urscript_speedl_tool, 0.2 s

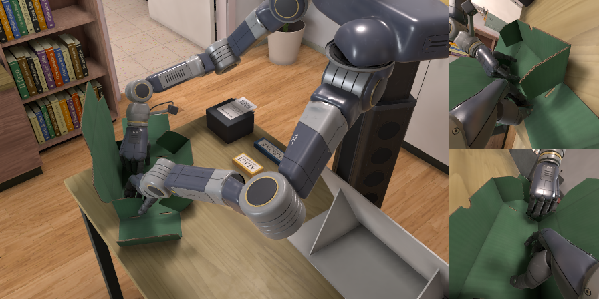R -248 887 933, 0 100 -1, -10 -1 -99, 50, tips 16 2 124, 14 90 125, 6 44 73, -10 41 65, -21 39 59. L -229 870 776, -40 91 -11, 16 -5 -99, 0, tips 15 -40 124, 21 -54 125, 5 -54 125, -13 -52 122, -28 -51 109. Base. Camera 903, -1 65 76, 100 1 0

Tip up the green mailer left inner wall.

speedl(in_tool([-0.002, 0.009, -0.039, -0.02, 0.00, 0.07]), a=5) # right
rq_move(128) # right
set_thumb([0.000, 0.000, 0.000]) # right
set_index([0.000, 0.000, 0.000]) # right
set_middle([0.000, 0.000, 0.008]) # right
set_ring([0.000, 0.000, 0.000]) # right
set_little([0.000, 0.000, 0.000]) # right
speedl(in_tool([0.000, 0.000, 0.000, 0.00, 0.00, 0.00]), a=5) # left
rq_move(254) # left
set_thumb([0.000, 0.000, 0.000]) # left
set_index([0.000, 0.000, 0.000]) # left
set_middle([0.000, 0.000, 0.000]) # left
set_ring([0.000, 0.000, 0.000]) # left
set_little([0.000, 0.000, 0.000]) # left
set_base([0.000, 0.000, 0.00])
